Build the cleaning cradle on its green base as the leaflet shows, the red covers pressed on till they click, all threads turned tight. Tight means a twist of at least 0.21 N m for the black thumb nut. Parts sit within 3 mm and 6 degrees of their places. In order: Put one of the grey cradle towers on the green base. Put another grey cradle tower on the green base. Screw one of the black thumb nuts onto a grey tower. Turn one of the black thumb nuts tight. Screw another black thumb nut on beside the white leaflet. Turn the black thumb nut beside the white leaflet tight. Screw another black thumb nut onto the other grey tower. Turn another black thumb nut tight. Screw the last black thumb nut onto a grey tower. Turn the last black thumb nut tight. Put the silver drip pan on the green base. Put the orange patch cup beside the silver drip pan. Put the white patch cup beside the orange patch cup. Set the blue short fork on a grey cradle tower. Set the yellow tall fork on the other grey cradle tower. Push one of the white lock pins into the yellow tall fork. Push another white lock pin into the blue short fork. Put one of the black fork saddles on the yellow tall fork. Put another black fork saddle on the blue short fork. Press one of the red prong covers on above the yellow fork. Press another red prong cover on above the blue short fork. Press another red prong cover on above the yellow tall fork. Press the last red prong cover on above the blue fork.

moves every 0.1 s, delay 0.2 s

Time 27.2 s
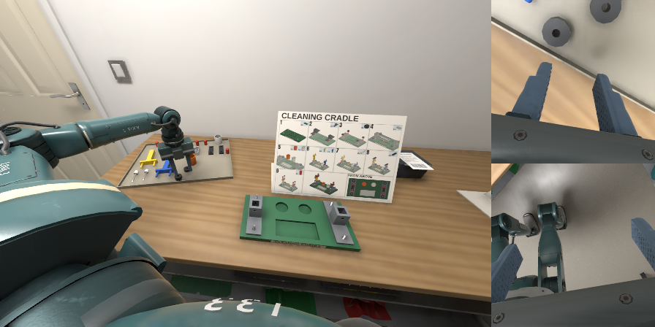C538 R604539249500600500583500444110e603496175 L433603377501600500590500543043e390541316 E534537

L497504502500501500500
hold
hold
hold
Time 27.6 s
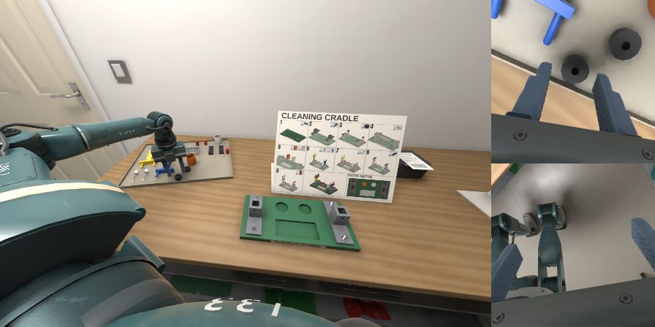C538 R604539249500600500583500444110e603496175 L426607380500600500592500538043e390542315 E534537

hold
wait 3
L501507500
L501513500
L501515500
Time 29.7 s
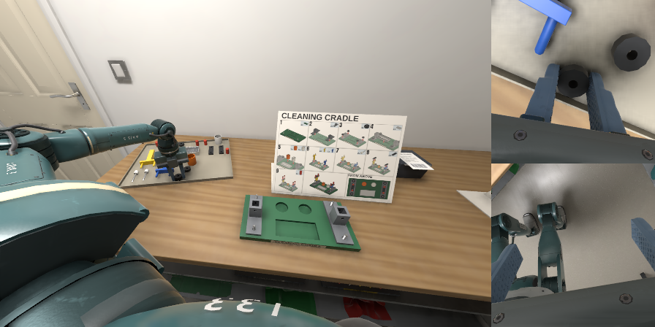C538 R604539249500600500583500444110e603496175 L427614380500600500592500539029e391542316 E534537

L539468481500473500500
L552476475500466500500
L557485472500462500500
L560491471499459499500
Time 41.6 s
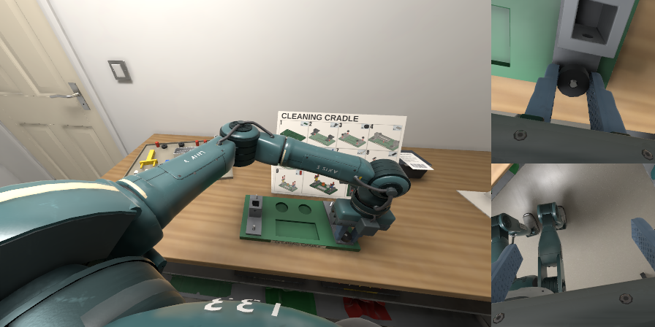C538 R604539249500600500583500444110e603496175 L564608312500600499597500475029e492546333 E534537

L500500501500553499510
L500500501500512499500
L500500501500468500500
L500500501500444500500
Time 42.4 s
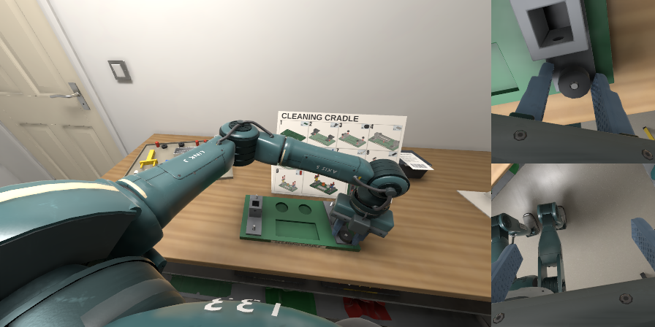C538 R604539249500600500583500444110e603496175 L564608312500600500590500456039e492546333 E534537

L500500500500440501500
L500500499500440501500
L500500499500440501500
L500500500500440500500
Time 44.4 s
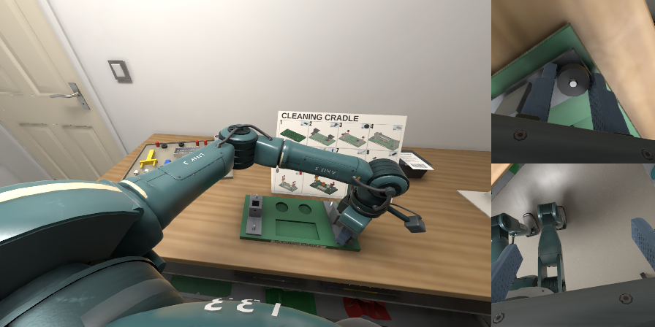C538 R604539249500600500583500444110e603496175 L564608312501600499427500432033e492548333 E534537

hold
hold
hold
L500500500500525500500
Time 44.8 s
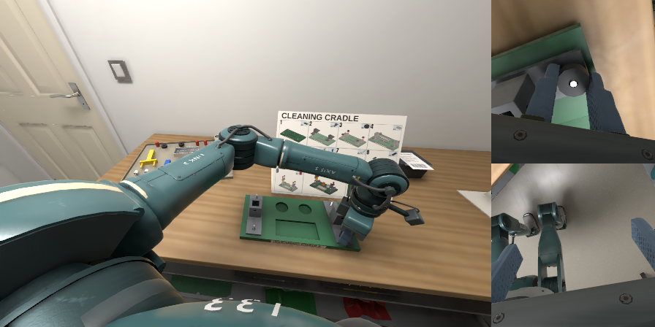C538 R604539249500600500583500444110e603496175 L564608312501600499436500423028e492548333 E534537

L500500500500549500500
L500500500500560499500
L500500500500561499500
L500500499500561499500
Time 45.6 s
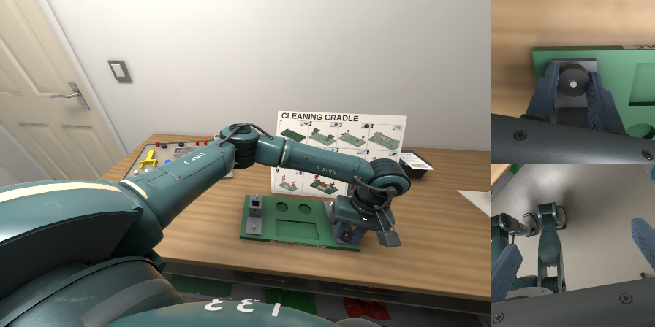C538 R604539249500600500583500444110e602496175 L564608312500600500411500545028e492547333 E534537

L498500500500561499500
L498500500500561500500
L498500500500561500500
L498500500500561500504
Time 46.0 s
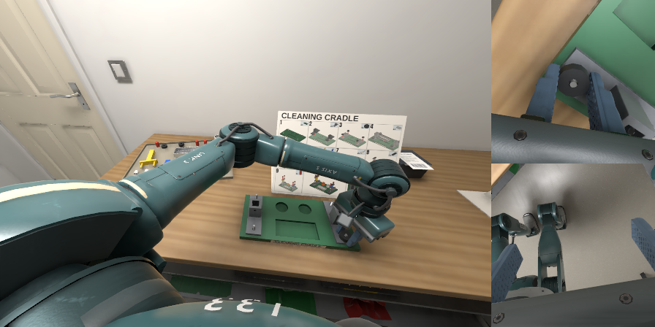C538 R604539249500600500583500444110e602496175 L564608312501600500479500598028e492547333 E534537

L498500501500561500500
L498500501501562500500
L498500501501561500500
L499500501500561500500
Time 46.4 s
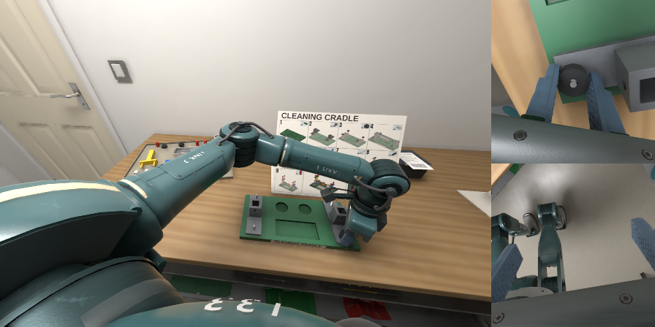C538 R604539249500600500583500444110e602496175 L564608312500600499562500578028e492546333 E534537

L499500502500561499500
L499500502500562499500
L499500502501561499500
L499500502501561499500
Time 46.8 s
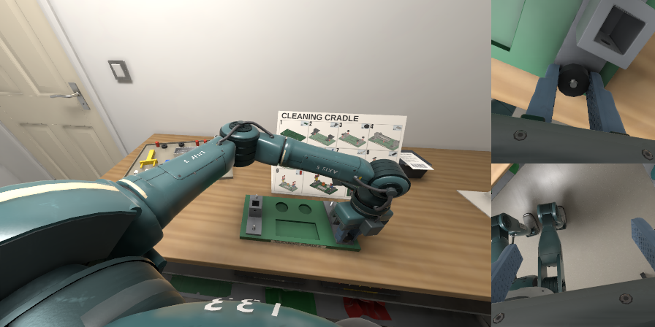C538 R604539249500600500583500444110e602496175 L564608312500600499600500501028e492546333 E534537

L500500502500553499511
L500500501500512500500
L500500501500467500500
L500500500500443500500
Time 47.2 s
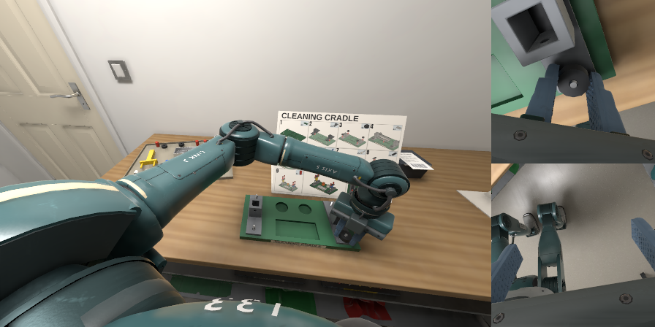C538 R604539249500600500583500444110e603496175 L564608312500600499572499431033e492546333 E534537

L500500500500438501500
L500500500500439501500
L500500500500439500500
L500500500500439500500
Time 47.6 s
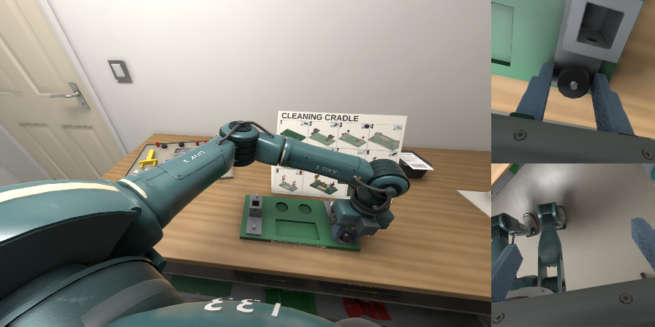C538 R604539249500600500583500444110e603496175 L564608312500600500600500502039e492546333 E534537

L500500500500439500500
L500500500500438501500
L500500500500439501500
L500500500500439500500
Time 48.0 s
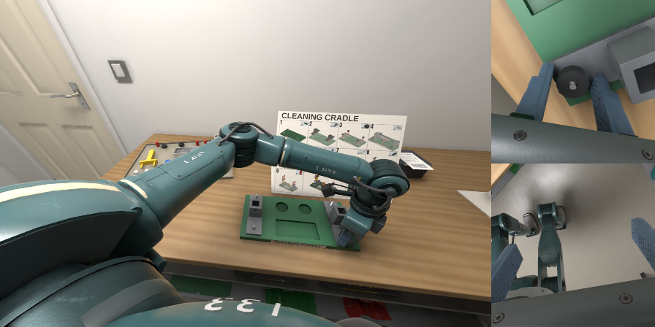C538 R604539249500600500583500444110e603496175 L564608312500600500562500579039e492546333 E534537

L500500500500438500500
L500500500499439501500e500498500
L500500500499439501500
L500500500500438501500
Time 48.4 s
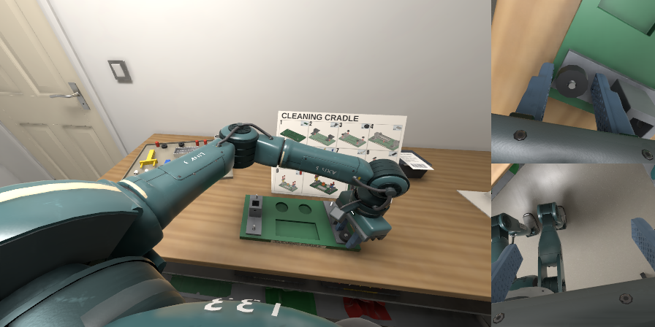C538 R604539249500600500583500444110e603496175 L564608312500600500478500597039e492547333 E534537

L500500500501438501500
L500500500500439501500
L500500500500439500500
L500500500500438500500
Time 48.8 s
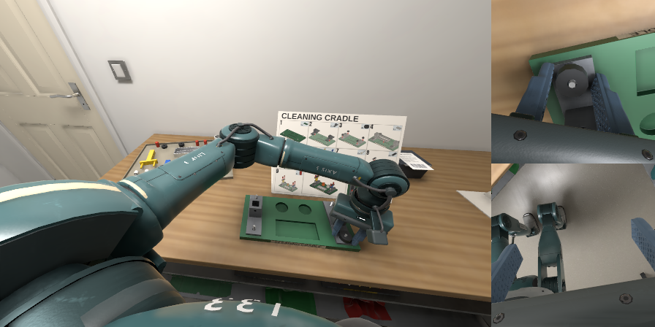C538 R604539249500600500583500444110e603496175 L564608312500600499410500544039e492547333 E534537

L500500499500439501494
L500500500500439501500
L500500500500442501494
L500500500500463500494
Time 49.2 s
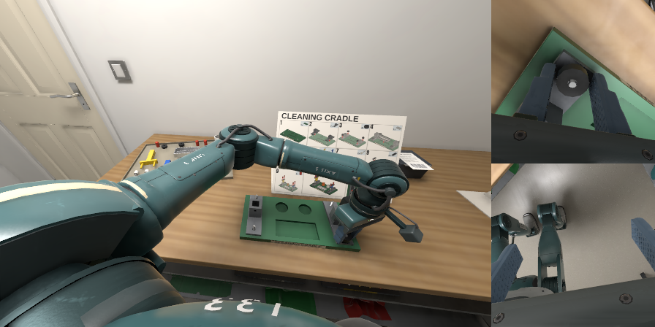C538 R604539249500600500583500444110e603496175 L564608312500600499409500458033e492548333 E534537

L500500500500486500494
hold
L500500500500500500494
hold
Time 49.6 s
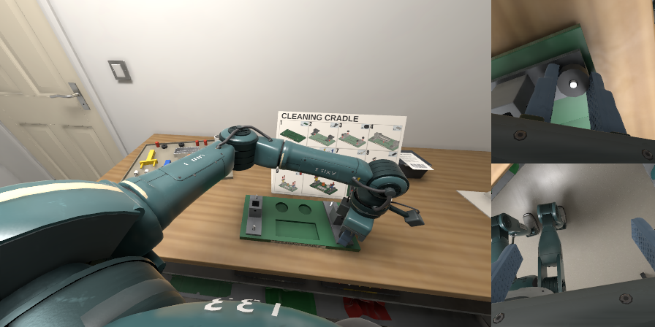C538 R604539249500600500583500444110e603496175 L564608312501600500436500423029e492549333 E534537

hold
L500500500500524500490
L500500500500548500500
L500500500500559499500
L500500500500560499500
L500500500500560499500
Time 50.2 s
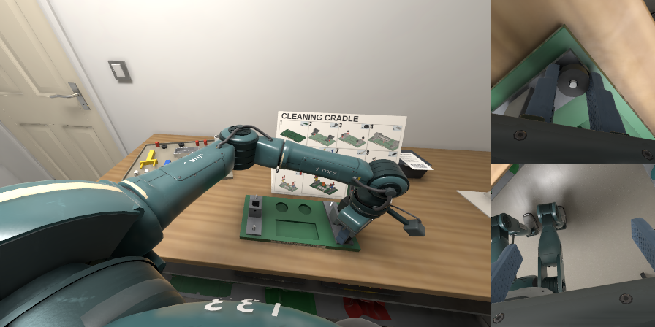C538 R604539249500600500583500444110e603496175 L564608312500600499409500458029e492548333 E534537

L499500500500559499500
L499500500500559499500
L499500500500559499500
L499500500500561499500
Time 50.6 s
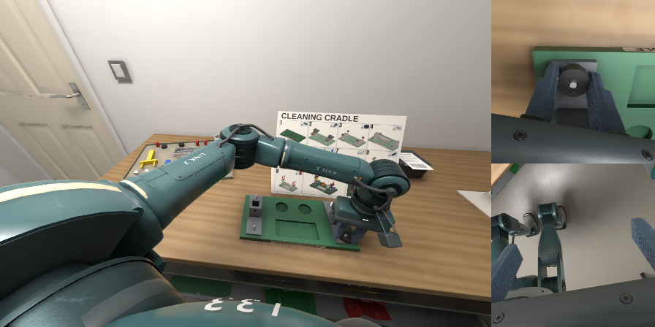C538 R604539249500600500583500444110e602496175 L564608312500600500409500541029e492548333 E534537

L499500500499560499500
L499500500499559499500
L499500500499560499500
L499500500500560500500
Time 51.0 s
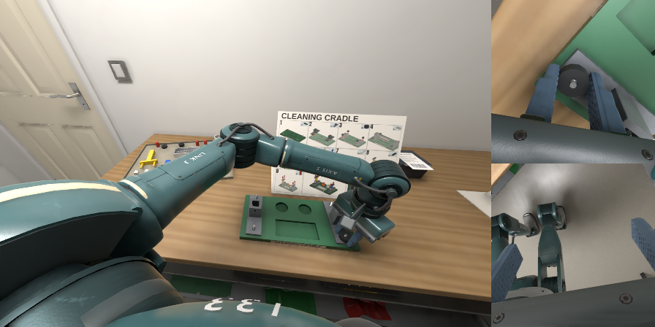C538 R604539249500600500583500444110e603496175 L564608312500600500473500596029e492547333 E534537

L498500501500560500500
L499500501500560500500
L499500501500559500500
L499500501500560499500
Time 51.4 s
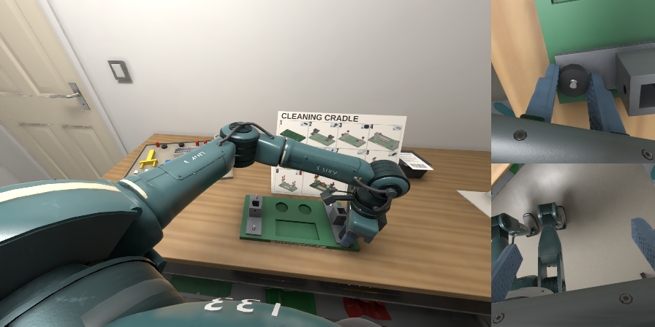C538 R604539249500600500583500444110e602496175 L564608312500600500556500583029e492546333 E534537

L499500501500557499500
L499500501500543499500
L499500501500527499500
L499500501500519499500
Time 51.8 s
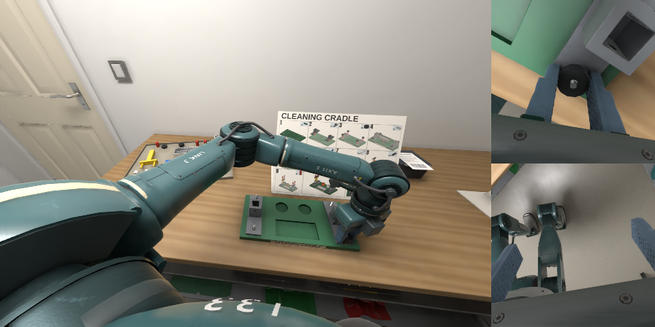C538 R604539249500600500583500444110e603496175 L564609312500600499599500515029e492546333 E534537

L499500501500517499500
L499500501500516499500
L499500501500516499500
L499500501500517499500
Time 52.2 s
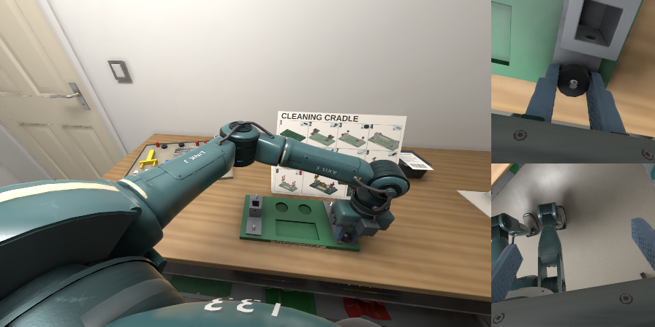C538 R604539249500600500583500444110e602496175 L564609312500600499599500487029e492546333 E534537

L499500501500517499500
L500500501500517499500
L500500501500517499500
L500500501500513499500
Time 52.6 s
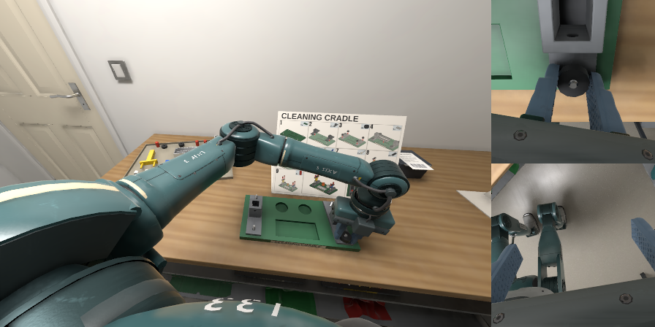C538 R604539249500600500583500444110e603496175 L564609312500600499593500463028e492546333 E534537

L500500501500509499500
L500500501500507500500
L500500500500498500500
hold
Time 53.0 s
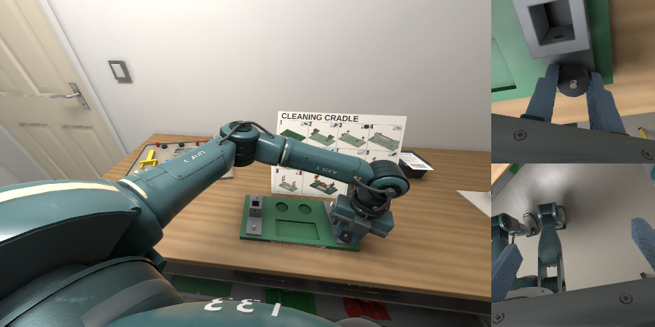C538 R604539249500600500583500444110e603496175 L564609312500600499586500449029e492546333 E534537

hold
hold
hold
L499500501500508500500
L499500502500515500500
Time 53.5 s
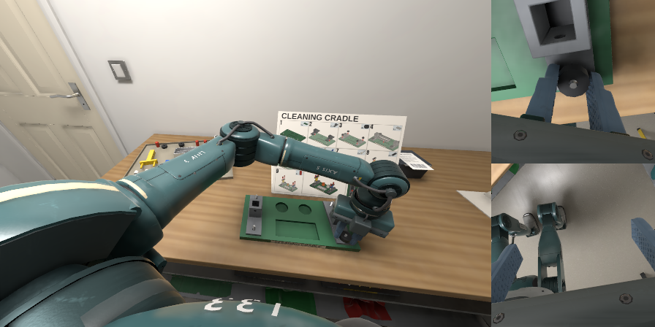C538 R604539249500600500583500444110e603496175 L564609312500600499587500451028e492546333 E534537

L499500502500513500500
hold
hold
L499500500500501500500
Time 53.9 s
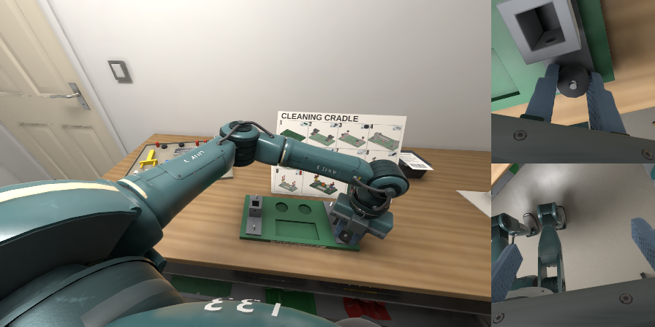C538 R604539249500600500583500444110e603496175 L564609312500600499580499440029e492546333 E534537

L500500500500500500512
hold
hold
hold
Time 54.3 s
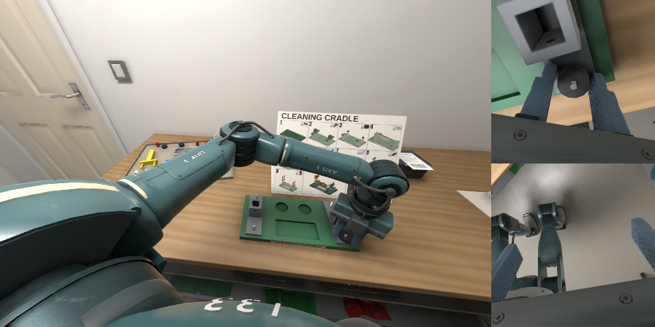C538 R604539249500600500583500444110e603496175 L564609312500600499580499440038e492546333 E534537

L500498500
L499486501500499500500
L495473503500497500500
L480468512500494500500
L462471523500491500500
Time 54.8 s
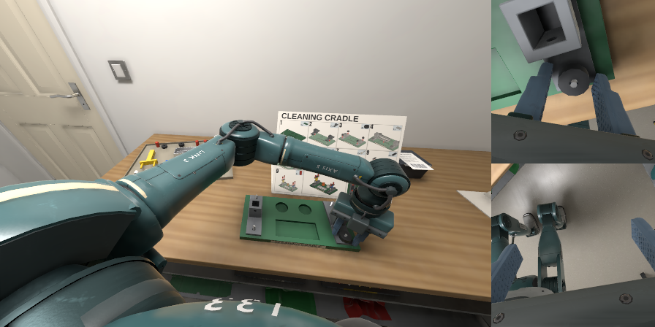C538 R604539249500600500583500444110e603496175 L564606312500600499580499440041e492545333 E534537

L450480531500488500500
L445489533500486500500
L443496534500485501500
L443499535500484501503
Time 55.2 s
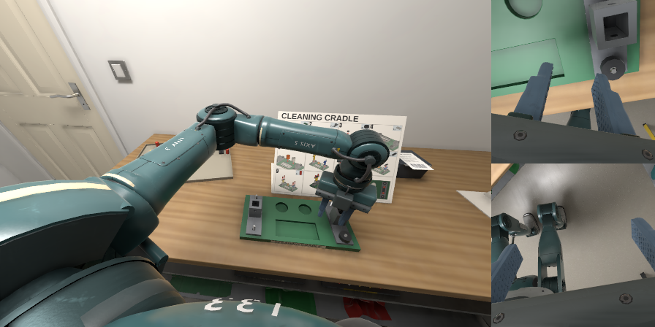C538 R604539249500600500583500444110e603496175 L551595321501600500587499450041e477539340 E534537

L443500535499484501500
L443501534499483500500
L443501534500482501500
L444501534501482501500e447499491
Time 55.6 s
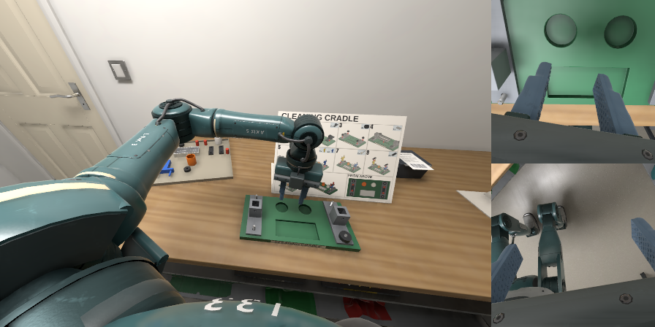C538 R604539249500600500583500444110e603496175 L527594335501600499596499471044e452538345 E534537

Re500497500 L443501535500482501500e448498487
L443501535500482500500e452500484
L443501535500482500500e455500481
L443500535500482501500
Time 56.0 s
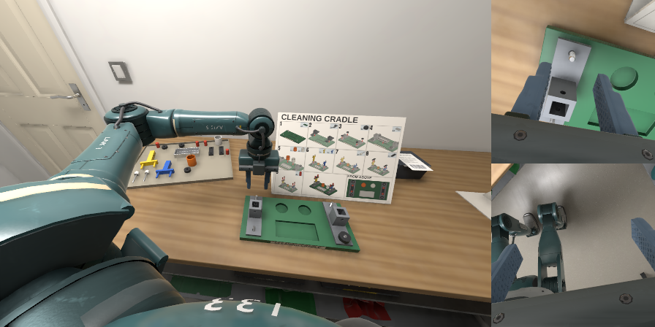C538 R604540249500600500583500444110e603496175 L503595350501600499600499497044e427540341 E534537

L444500535500483501500
L443501535501483501500
L443501534501483501500
L443501534500484501500
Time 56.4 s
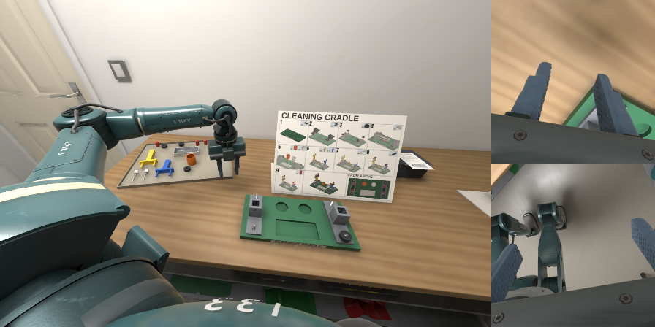C538 R604539249500600500583500444110e602496175 L479594365501600499597499523044e410539333 E534537

L443502535500485500500
L444504534500485500500
L447508532500487501500
L452511529501489501500
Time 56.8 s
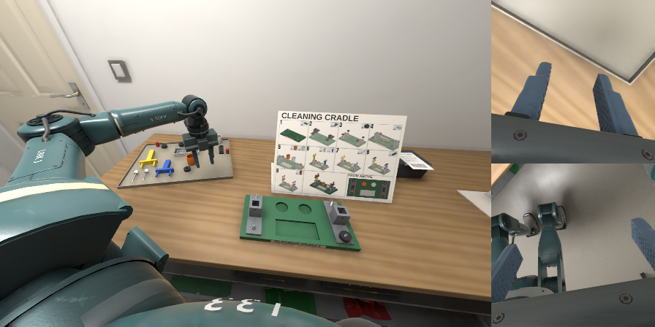C538 R604539249500600500583500444110e602496175 L455594379501600500589499545044e401540326 E534537

L465515522501492501500
L478516514501495501500
L491511506500498500500
L498504502500499500500
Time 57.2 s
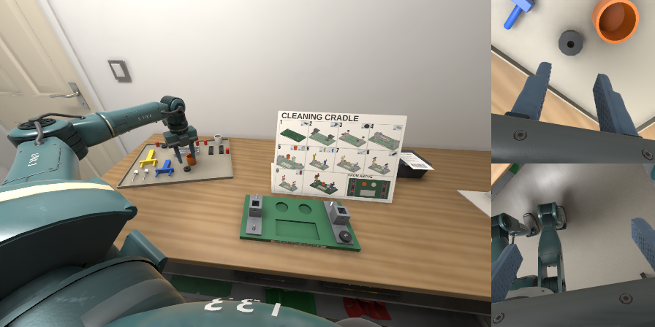C538 R604539249500600500583500444110e602496175 L435599391501600500580500560044e399541325 E534537

hold
hold
L501508499
L500516499501501500500
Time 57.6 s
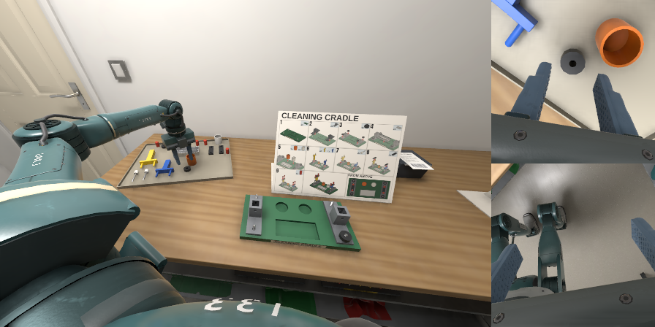C538 R604539249500600500583500444110e602496175 L432602393500600500579500562044e399542325 E534537

L500520499
L500520500e501501501
L501518500e502499502
L500515500
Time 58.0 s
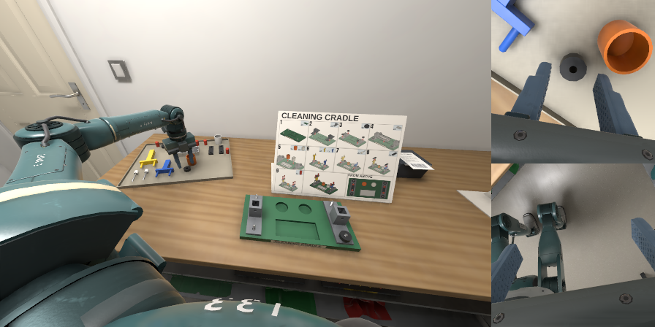C538 R604539249500600500583500444110e602496175 L432607392500600500579500561044e399543325 E534537

L500509500
L500505500500500500494
hold
L500501500500500500494
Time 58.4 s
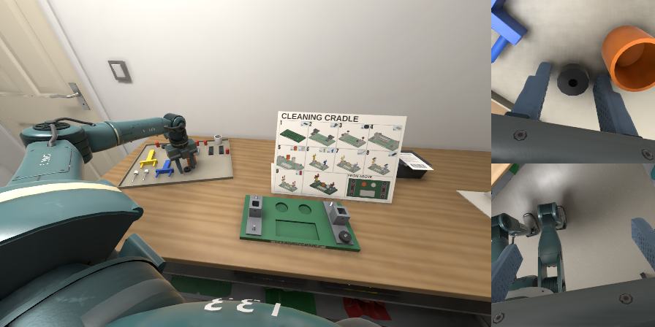C538 R604539249500600500583500444110e602496175 L432614393500600501579499561044e400543326 E534537

L500500500
L500500500500500500494
hold
L500500500500500500494
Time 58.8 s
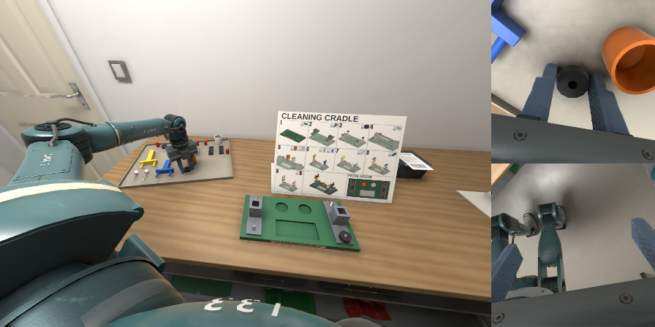C538 R604539249500600500583500444110e602496175 L432614393500600501579499561032e400543326 E534537

hold
L500498500
L502487499500497500500
L508476497500493500500
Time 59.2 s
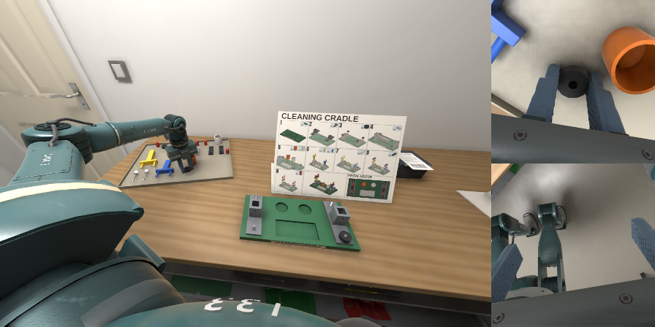C538 R604539249500600500583500444110e602496175 L432614393500600501579499561028e400543326 E534537

L526474490500482500500
L545479484500471500500
L556486480500463500500
L560491478500458500500
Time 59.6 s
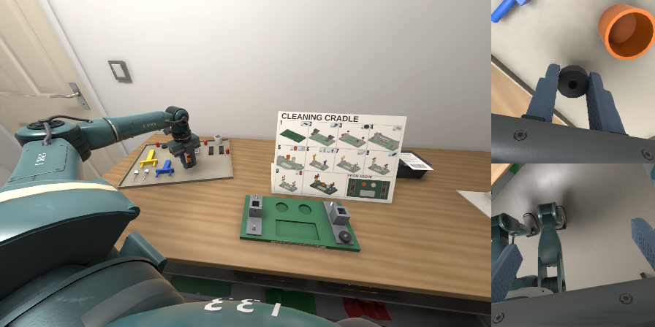C538 R604539249500600500583500444110e603496175 L440605390500600501567499574028e400542326 E534537

L560494477500454500500
L559496477500452499500e523497517
L557497478500451499500e527497518
L556497479500451499500e530498518
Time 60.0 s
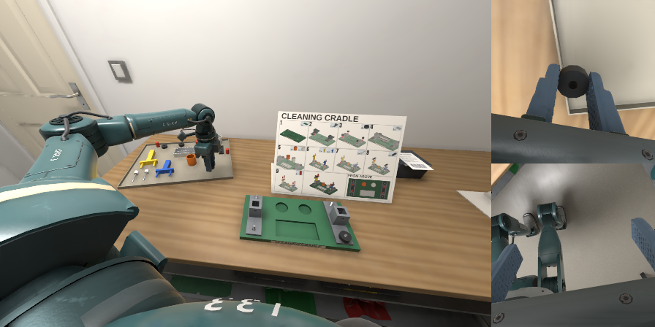C538 R604539249500600500583500444110e602496175 L464602380499600501512499599028e406542331 E534537

L554497480500451500500e532499517
L554497480500451500500e535498515
L552497480500451499500
L552498480500451499500
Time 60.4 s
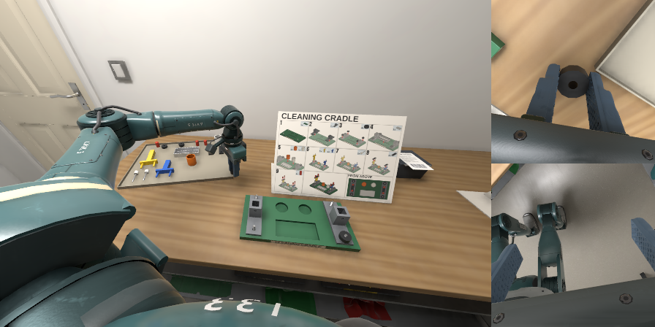C538 R604539249500600500583500444110e602496175 L488600371499600501445499583028e419541338 E534537

L552497480500450500500
L553497480500450500500
L553497480500451500500
L555498479500451499500e549497503
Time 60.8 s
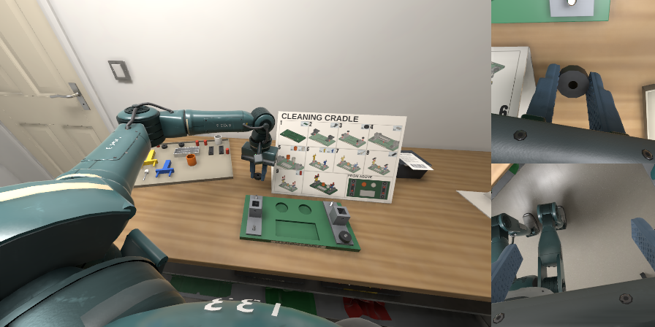C538 R604539249500600500583500444110e602496175 L510599363499600501404499527028e435541343 E534537

L557497478500451499500e552497500
L558497478500451500500e555497495
L558499478500453500500
L560499478500455500500
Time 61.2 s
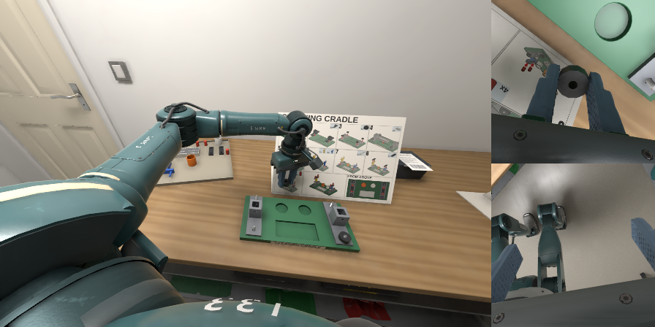C538 R604540249500600500583500444110e603496175 L533599354500600500409500458028e456541345 E534537

L557501478500459500500
L550504481501466500500
L538508486501475499500
L526510490500483499500
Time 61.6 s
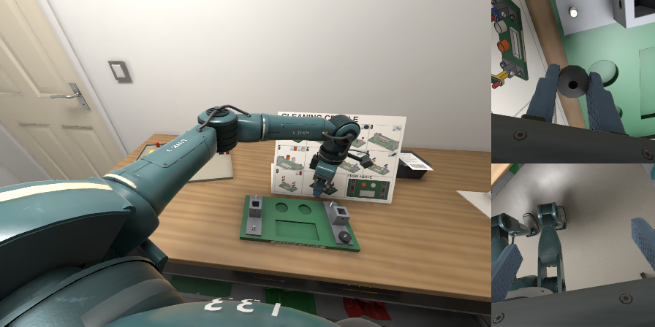C538 R604540249500600500583500444110e602496175 L558598345499600499451499413028e481540339 E534537

L513507495500490499500
hold
L500500501
hold
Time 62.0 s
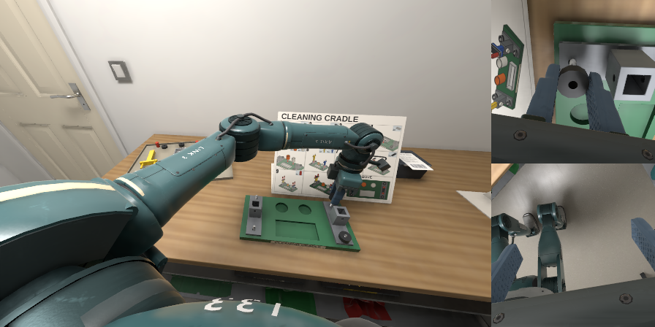C538 R604540249500600500583500444110e602496175 L567601341500600500471500404028e492542333 E534537

hold
hold
L500502499
L501505499
L501506499
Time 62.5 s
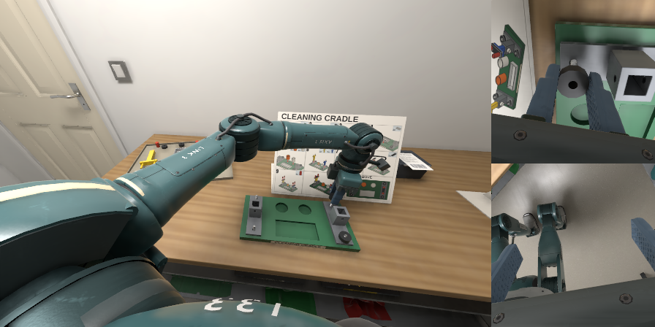C538 R604540249500600500583500444110e603496175 L567601341500600500471500404028e492542333 E534537

L501506500501500500500
L500506500
L500506500
L500506500
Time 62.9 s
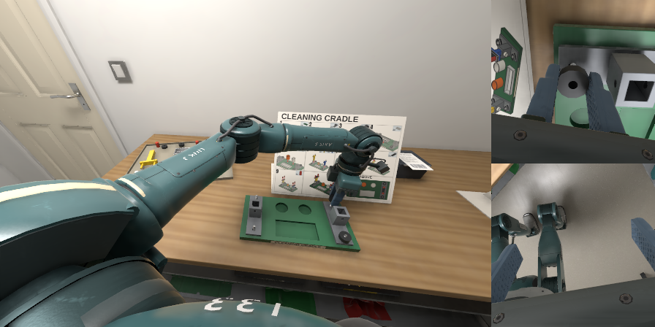C538 R604540249500600500583500444110e603496175 L567604341500600500471500404028e493543332 E534537

L500506500
L500505500
L500505500
L500506500
